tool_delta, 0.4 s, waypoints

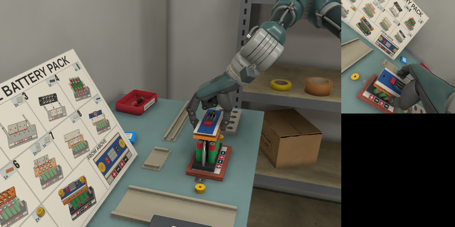R 98 405 770, 0 100 1, -96 0 29, 50, tips 15 14 124, 24 78 125, 6 78 125, -10 42 56, -22 42 51. Base. Camera 517, 0 44 90, 100 0 0

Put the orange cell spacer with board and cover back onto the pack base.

R502501510500500500485t501523496i499489498m500487497r500500500l500500500 B500500500
